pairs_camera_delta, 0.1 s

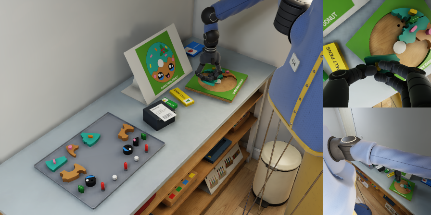R 251 -153 2095, 2 78 63, 97 -17 18, 0, tips 0 -12 159, 15 12 161, -15 4 158. Camera 1276, 1 -78 -63

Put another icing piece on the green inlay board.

position x=+9 y=+15 z=+20 rotation rx=+0.1 ry=+0.0 rz=+0.1 thumb thumb_x=+0 thumb_y=+7 thumb_z=-4 index index_x=+0 index_y=-9 index_z=-4 middle middle_x=+0 middle_y=+0 middle_z=+0
